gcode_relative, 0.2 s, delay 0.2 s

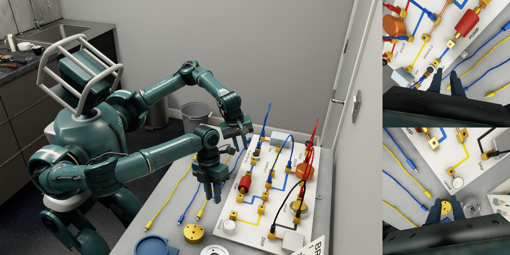R 537 -85 115, 17 -12 -98, 91 -35 20, 24. L 554 202 116, 22 15 -96, -87 -41 -26, 20. Base. Camera 749 -781 844, -32 78 -54, 93 37 -2

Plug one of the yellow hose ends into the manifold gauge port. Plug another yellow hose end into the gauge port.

T1 G91 G1 X-15.5 Y3.1 Z-11.7 A-5.9 B3.6 C2.9 S24.2
T2 G91 G1 X-19.8 Y25.8 Z-11.8 A5.5 B4.4 C-3.9 S20.1
